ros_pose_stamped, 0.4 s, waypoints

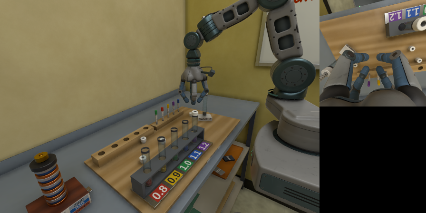R 471 -88 167, 0 0 -100, 85 53 0, 35, tips 0 -27 157, 27 0 157, 0 27 157, -27 0 157. Base. Camera 131 575 424, 59 -72 -36, -78 -62 -6
pose: {position: {x: 0.4706, y: -0.0881, z: 0.1669}, orientation: {x: -0.485, y: -0.875, z: 0.001, w: 0.002}}
gripper: {position: 0.0351}
thumb: {thumb_x: 0.0000, thumb_y: -0.0271, thumb_z: 0.1573}
index: {index_x: 0.0272, index_y: 0.0000, index_z: 0.1572}
middle: {middle_x: 0.0000, middle_y: 0.0270, middle_z: 0.1572}
ring: {ring_x: -0.0270, ring_y: 0.0000, ring_z: 0.1572}
base: {forward: 0.0000, left: 0.0000, turn_left: 0.000}

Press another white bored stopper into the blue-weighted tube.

pose: {position: {x: 0.5082, y: -0.1521, z: 0.1341}, orientation: {x: -0.680, y: -0.733, z: -0.001, w: 0.001}}
gripper: {position: 0.0346}
thumb: {thumb_x: 0.0000, thumb_y: -0.0273, thumb_z: 0.1574}
index: {index_x: 0.0266, index_y: 0.0000, index_z: 0.1572}
middle: {middle_x: 0.0000, middle_y: 0.0264, middle_z: 0.1571}
ring: {ring_x: -0.0269, ring_y: 0.0000, ring_z: 0.1571}
base: {forward: -0.0001, left: 0.0000, turn_left: 0.000}
